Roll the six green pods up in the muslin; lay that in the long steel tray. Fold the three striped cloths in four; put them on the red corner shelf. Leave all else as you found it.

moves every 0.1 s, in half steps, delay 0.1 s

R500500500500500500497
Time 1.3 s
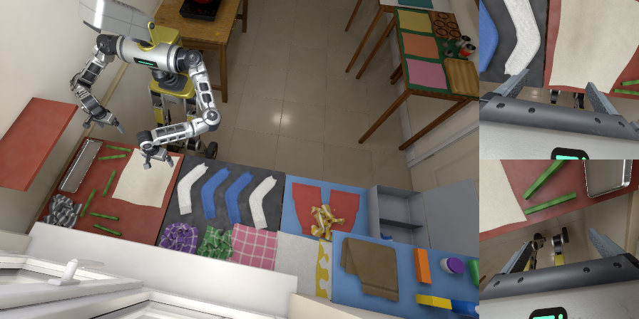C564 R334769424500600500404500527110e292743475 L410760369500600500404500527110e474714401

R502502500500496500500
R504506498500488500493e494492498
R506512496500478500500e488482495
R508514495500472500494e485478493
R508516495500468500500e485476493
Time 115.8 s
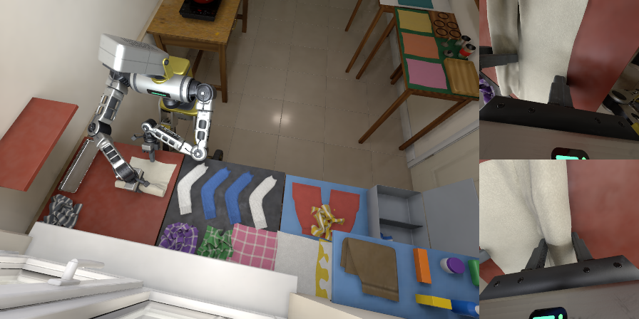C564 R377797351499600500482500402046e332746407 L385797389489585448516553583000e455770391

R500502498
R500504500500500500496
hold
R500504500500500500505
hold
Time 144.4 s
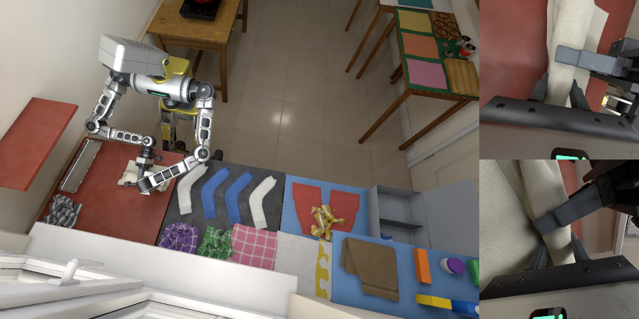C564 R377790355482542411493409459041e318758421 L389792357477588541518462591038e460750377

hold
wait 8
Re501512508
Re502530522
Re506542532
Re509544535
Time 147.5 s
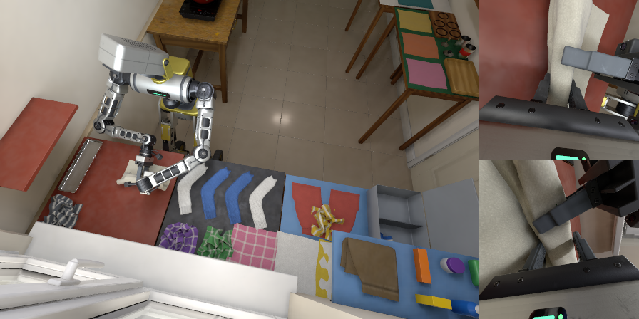C564 R378787357483542411492409459061e320770430 L388793357476588541517463591031e460750377

R495480540508492495509 L500498500498500500500
R490482529517492491500 L500500498488500503500
R489488517525492490500 L500500496476500506500
R488490505527492490500 L500500496470500506500
R488494499527492488500 L500502496470500506500e534500499
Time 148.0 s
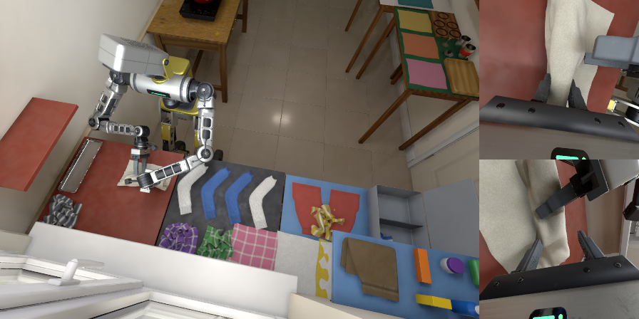C564 R376783365493556417490417445070e314767433 L388792357474592530518475595031e463751377

R488494497527492488500 L500502496472500506500
R488494497529492488500 L500500494472500506500
R486496495529492488500 L500500496472500504500
R488498495527494486500 L500500496470500504500
R488496495527494486500 L500502496470500506500
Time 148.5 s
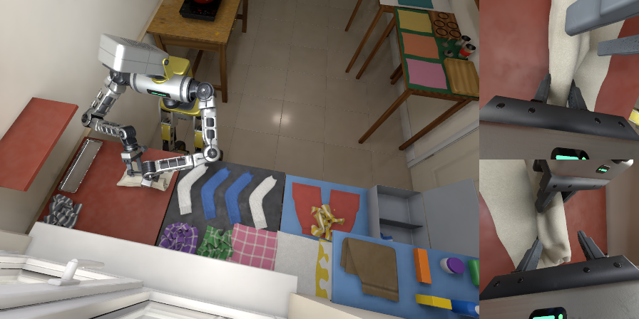C564 R373781363506576435486436424070e309761432 L388793356469595503519503598031e471752378

R488496497527494486500 L500500494472500506500
R490496495527496486500 L500500494472500504500
R494498494527496486500 L498500496470500504500
R498498494527496486500 L500498496470500506500
R499498492527496486500 L500498496472500506500
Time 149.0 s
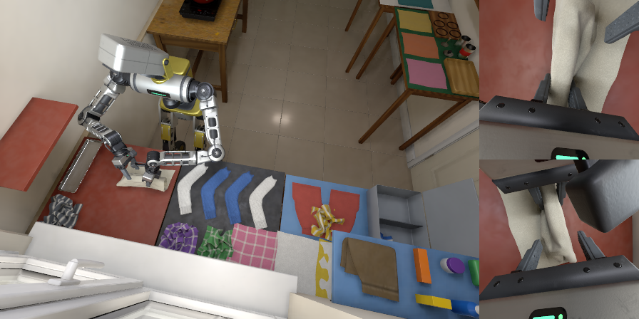C564 R370780362520588458483460410070e307756430 L388793355465591477518531593031e477753379

R499498492527498490500 L500498496472500506500
R499498492530500494500 L500498496470500506500
R499498492530500494500 L498498496470500506500
R497498492528500494500 L498498496472500506500
R497500492528500494500 L500496496472500506500
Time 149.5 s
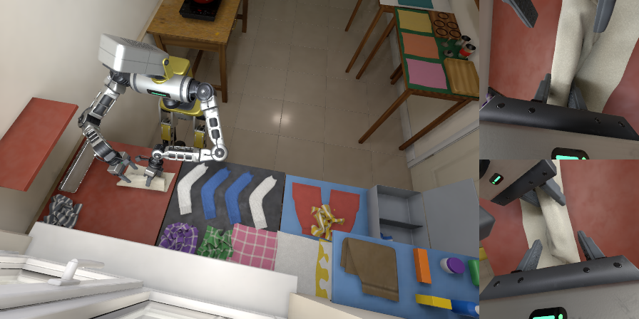C564 R370780360528595483482488402070e312753423 L388792354460579453516556581031e481756382

R499500492528500496500 L500496498470500506500
R499500492528500496500 L500498498470500506500
R500502494530500494500 L500498498470500504490
R499502492530500494500 L500496496470500504500
R499502492528500496500e526472470 L498496498472500506505
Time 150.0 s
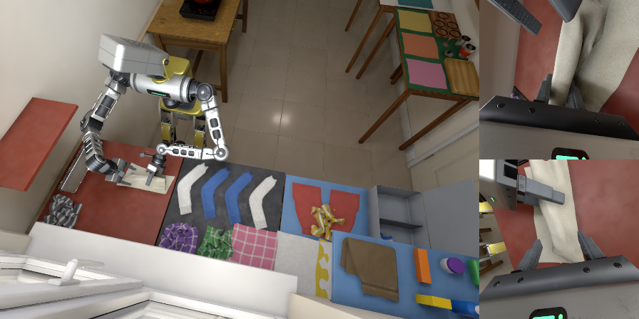C564 R370780358533594510482517403070e319749415 L387791353456561434512577562021e483761385

R498502494526500496500e522466472 L500496496472500506509e505512510
R498500496516500497500
hold
hold
R500500500500500500500 L500500500
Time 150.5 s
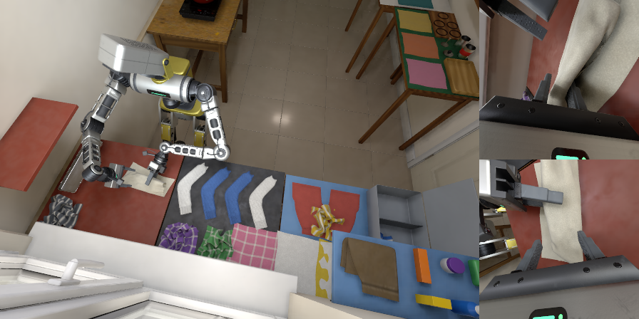C564 R369780357536590525483532407070e324744409 L387791352454549425510586550030e484763387

hold
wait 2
R508504499492504503507
R516510501484506507520
R524516500479510512500
R530520500475512512528
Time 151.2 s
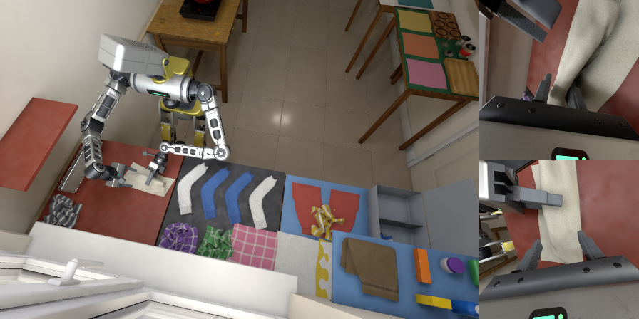C564 R371781357534592519480526406070e323745411 L387791352454549426510586550030e484763387

R528524500475512510500
R522528500477510510500
R514530499484506507500
R506534500492502503500
R502536500496500500500
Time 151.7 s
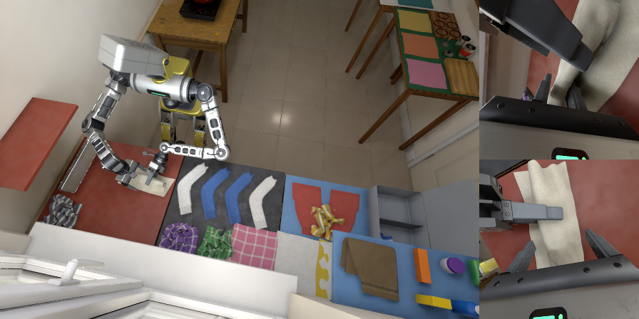C564 R378788357525597496470504405098e320750415 L387791352454549426510586550030e484763387

R502534500496498500500
R502526500496500500500
R500518500
R500510498
R500504500
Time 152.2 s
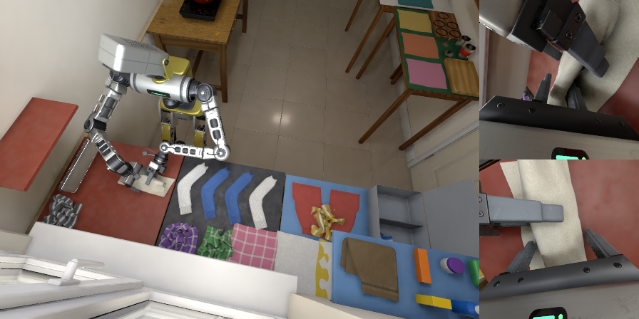C564 R378796357525596492469500405098e320754417 L387791352454549426510586550030e484763387

hold
hold
L502500506
L505498514500500500504
L505498520
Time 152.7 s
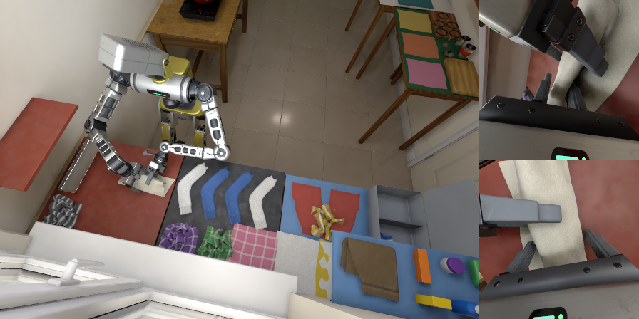C564 R378797357525596492470500405098e320754417 L388791353454549426510586550030e484764388

L508498523
L510500529
L511502535
L511502537
L511502537500500500496
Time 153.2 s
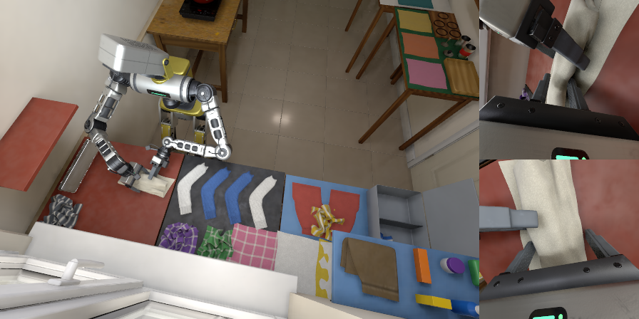C564 R378797357525596492470500405098e320754417 L390791361454549426510586550034e486765390

L506504528504498494500
L501508518509496487496
L495508510513494485496
L494510506515494485496
L494512502513494485496
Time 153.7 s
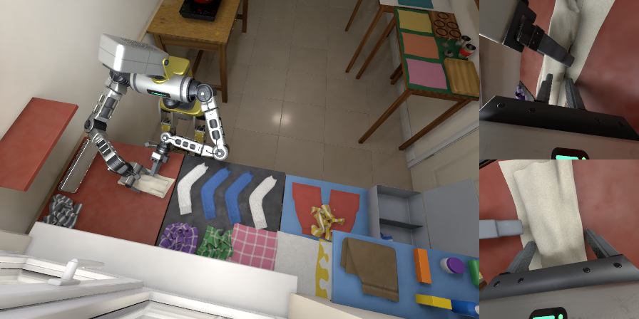C564 R378797357525596492470500405098e320754417 L391792367462558428516581557025e483767390

L496512500511494485496
L496510498507494489496
L498508498506496496496
L500504500502498498496
L500502500500500498496
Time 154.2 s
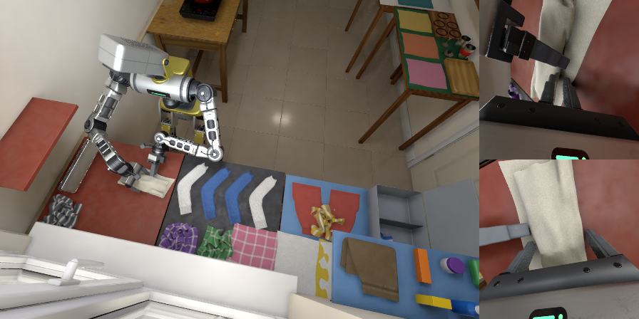C564 R378796357525596492470500405098e320754417 L390795367471567432520574564014e476768389

L500500500500500500496
L500500500500500500497
L500500500500500500497
hold
L500502500500500500497
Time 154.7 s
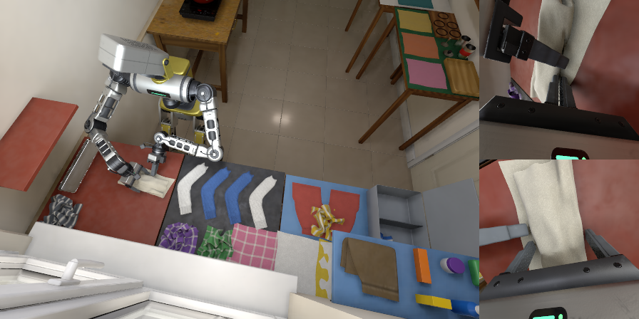C564 R378796357525596492470500405098e320754417 L390795367471567431520574564004e475768389

L500506500
L500508500
L500506500
hold
L500502500
